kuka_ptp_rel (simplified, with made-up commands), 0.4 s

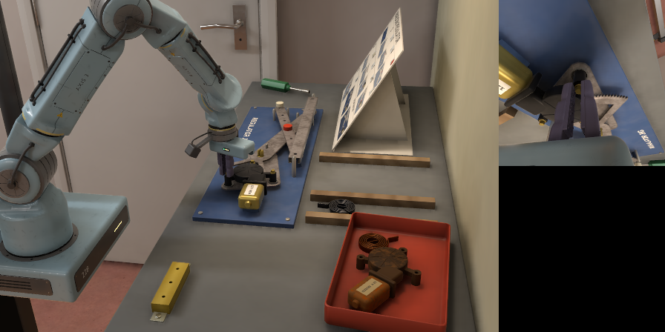R joints -10 33 31 117 -39 43 -19, 427 247 56, 0 0 -100, -92 38 0, 9. Torso joints 572. Base. Camera 768 -1007 727, -19 87 -46, 98 20 -4

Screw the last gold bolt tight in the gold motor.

PTP_REL {A1 -10.26, A2 -1.94, A3 -13.00, A4 -0.59, A5 12.08, A6 -2.49, A7 41.29}
GRIP(0.4)
